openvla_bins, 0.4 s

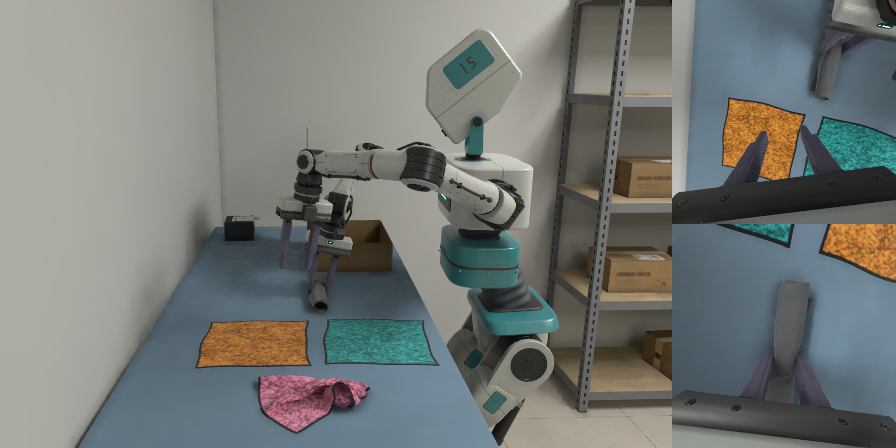R -51 190 1710, -21 95 22, -97 -19 -13, 36. L -102 99 1481, -18 96 23, 91 7 41, 57. Base. Camera 611, 0 -97 -24

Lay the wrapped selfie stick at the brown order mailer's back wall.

128 125 127 128 128 128 51 128 128 128 128 128 128 114 128 128 128
